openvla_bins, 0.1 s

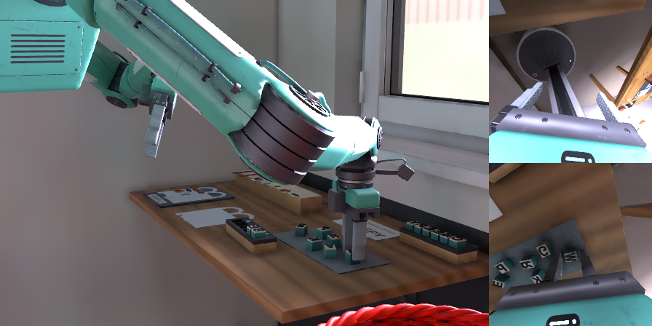R 199 158 1094, 1 98 20, 22 20 -96, 34. L -179 -34 1155, -20 95 -22, 15 -19 -97, 110. Camera 393, -1 -98 -19

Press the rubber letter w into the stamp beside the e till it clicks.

128 128 128 128 128 128 79 128 128 128 128 128 128 255
